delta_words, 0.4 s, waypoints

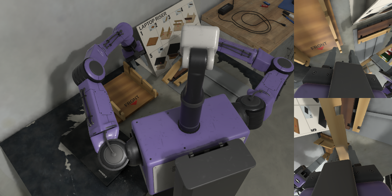R 112 945 976, -51 85 12, 73 50 -46, 33. L -69 935 973, 34 94 -2, 90 -32 28, 42. Base. Camera 1113, -3 77 63, 100 4 0

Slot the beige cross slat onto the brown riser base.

R left 58 up 19 near 26 tipaway 8 ccw 8 tipleft 12 close 33 L right 23 up 30 near 25 tipaway 2 cw 17 tipright 13 B500500500
